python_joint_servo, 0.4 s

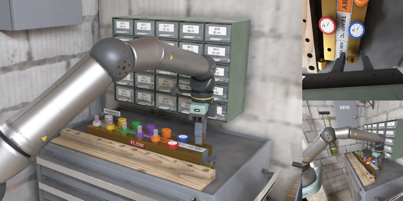R joints 27 48 20 61 -16 73 -110, 670 -192 53, 0 0 -100, 98 20 0, 37. Torso joints 537. Camera -329 -656 493, 81 52 -28, 54 -84 0
arm.servo_j([0.471, 0.846, 0.354, 1.059, -0.276, 1.280, -1.927])
arm.gripper.move(0.037)
torso.move(0.537)

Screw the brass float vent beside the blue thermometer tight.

arm.servo_j([0.519, 0.859, 0.454, 1.061, -0.354, 1.291, -2.402])
